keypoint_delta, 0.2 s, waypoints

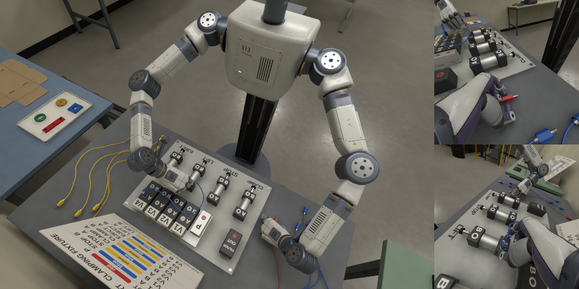R -98 832 398, 18 94 29, 85 0 -52, 14, tips 15 27 124, 16 67 125, 7 44 71, -10 40 64, -22 40 57. L 258 908 252, 29 87 41, 82 0 -57, 8, tips 18 -30 106, 18 -61 107, 6 -44 74, -10 -40 66, -22 -40 59. Base. Camera 897, 3 82 57, 100 -3 0

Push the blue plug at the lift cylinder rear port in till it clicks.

R499496497491500504508500494t500495501i498509500m500500503r500500502l501499502 L501502500496499503504499498t499497500i500505500m500500499r500500500l501500500 B500500500
